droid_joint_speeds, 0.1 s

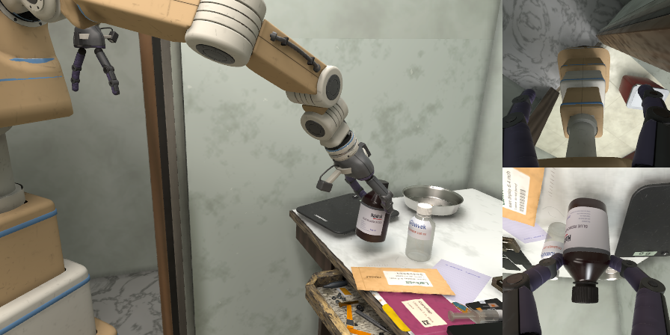R joints 18 80 -43 71 -28 -14 18, 381 -730 114, 47 -36 -80, 60 80 0, 52, tips 0 -35 146, 0 34 146. L joints 117 -14 -92 91 -80 25 -73, 283 -31 320, 0 0 -100, 0 -100 0, 126, tips 0 75 146, 0 -74 147. Torso joints 563. Camera -411 -872 430, 83 46 -30, 49 -87 0

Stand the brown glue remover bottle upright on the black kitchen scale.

[0.25, -0.15, 0.07, 0.18, -0.03, -0.16, -0.31, 0.71, 0.000, 0.014, -0.002, 0.000, 0.000, 0.000, 0.00, 0.00, 0.00, 0.00, 0.00, 0.00, 0.00, 0.00, 0.000, 0.000, 0.000, 0.000, 0.000, 0.000, 0.000]
